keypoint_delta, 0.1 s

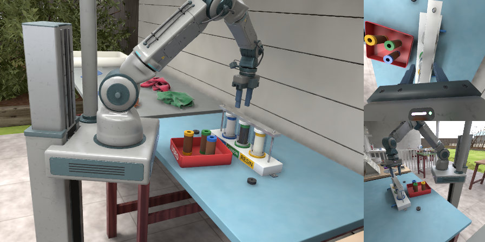R 274 345 1214, -1 100 0, 79 1 62, 47. Base. Camera 557, 3 34 94, 100 -7 0

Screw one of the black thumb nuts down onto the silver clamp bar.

R470492531508500491492500508 B500500500
